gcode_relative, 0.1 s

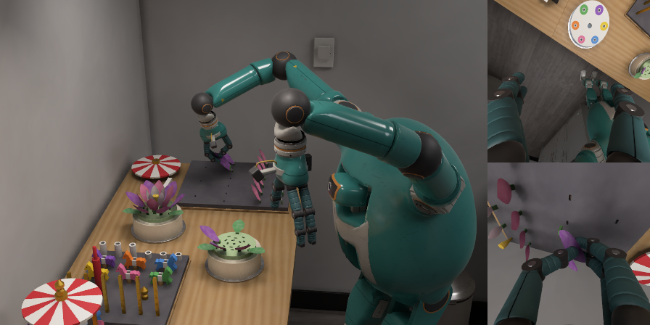R 299 -584 112, -32 -18 -93, 92 -31 -26, 0, tips 0 6 137, 12 17 147, -12 17 148. L 489 374 440, 0 1 -100, 0 -100 -1, 126, tips 0 75 145, 12 -74 147, -12 -74 147. Base. Camera 983 1431 1148, -32 -84 -45, -93 36 -2

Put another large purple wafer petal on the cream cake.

T1 G91 G1 X3.6 Y23.5 Z7.0 A-1.5 B-2.9 C-7.7 S0.1
